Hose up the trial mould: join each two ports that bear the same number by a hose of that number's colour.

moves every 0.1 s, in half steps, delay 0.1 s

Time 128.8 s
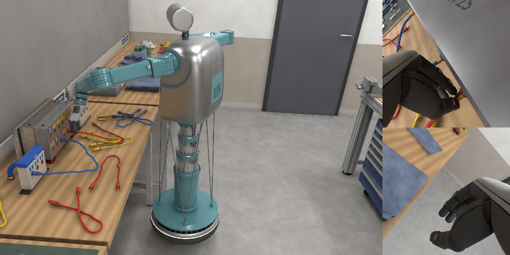C527 R491667836500600500506500600027t515526624i521568626m504568625e563611813 L358702636493599512504488599017t515470624i522440625m504437625e405622605

L558466499480500502500t500506500i500491500m500494500
L544480501484500498500t500501500i500496501m500499500
L525490500490500499500m500501500
hold
hold
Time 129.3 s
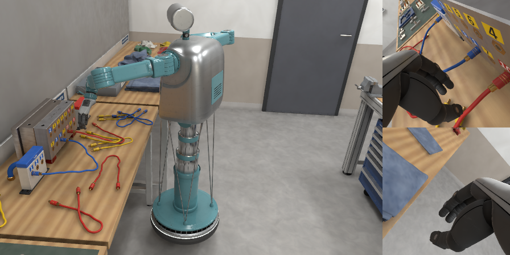C527 R491667836500600500506500600027t515526624i521568626m504568625e563611813 L367696636492600500505500600029t515475624i521431626m504431625e405621604

hold
hold
hold
L499500502
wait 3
L514476486501510498500
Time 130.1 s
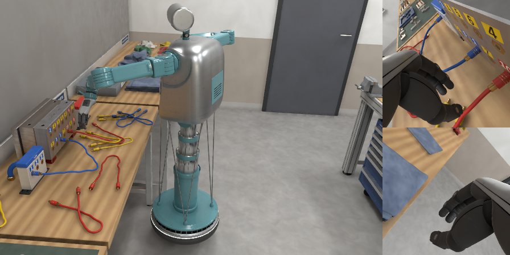C527 R491667836500600500506500600027t515526624i521568626m504568625e563611813 L367697636493600500504500600029t516475624i521431626m504431625e405621604

L528452468501522498500
L542434447499534497500
L552430436499542496500
L559430430499546496500
L562434427498548495500
